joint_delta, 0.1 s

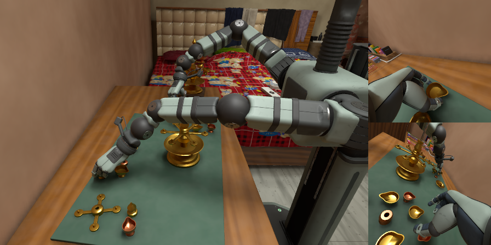R joints 135 47 27 96 16 -39 -71, 505 -231 98, -21 17 -96, 64 76 -1, 35, tips 13 7 105, 13 72 106, 5 37 63, -8 34 56. L joints 96 -7 41 30 50 -1 29, 754 130 38, 43 -27 -86, -53 -85 0, 21, tips 13 -16 104, 13 -62 106, 6 -37 54, -8 -34 48. Torso joints 618. Base. Camera 508 693 547, -2 -87 -50, -100 1 2

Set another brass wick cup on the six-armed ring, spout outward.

R500500500500500500500499t500500500i500500500m500499500r500500500 L504502501504501500500485t501491498i501510498m500499499r500499499
